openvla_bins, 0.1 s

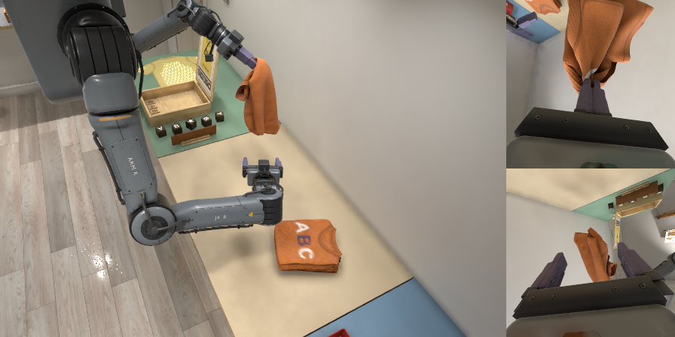R 27 -19 1129, -4 -43 90, -100 -1 -5, 94. L 1 -357 1162, 79 58 20, 32 -66 68, 5. Base. Camera 1861, 5 -70 -71

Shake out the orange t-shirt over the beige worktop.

128 128 128 128 128 128 255 129 105 105 123 137 120 9 128 128 128
